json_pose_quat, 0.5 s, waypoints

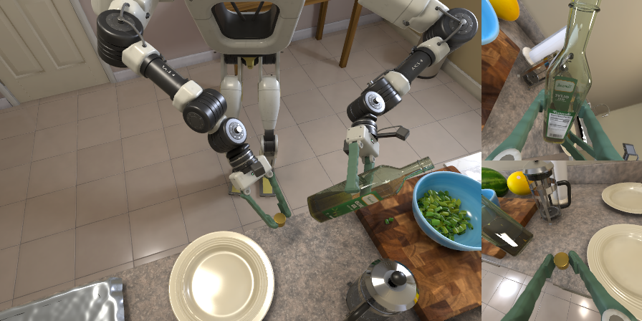R 750 123 102, 54 53 -65, 70 -71 0, 30. L 717 311 184, 97 -17 -18, 3 -62 78, 60. Camera 1100 88 819, -59 -8 -80, -7 100 -5
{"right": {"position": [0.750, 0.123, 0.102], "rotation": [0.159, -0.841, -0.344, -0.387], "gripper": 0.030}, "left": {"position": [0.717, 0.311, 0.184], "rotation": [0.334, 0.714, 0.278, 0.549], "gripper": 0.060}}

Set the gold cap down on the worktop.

{"right": {"position": [0.764, 0.129, 0.028], "rotation": [0.165, -0.835, -0.350, -0.390], "gripper": 0.000}, "left": {"position": [0.744, 0.382, 0.197], "rotation": [0.396, 0.641, 0.392, 0.528], "gripper": 0.050}}
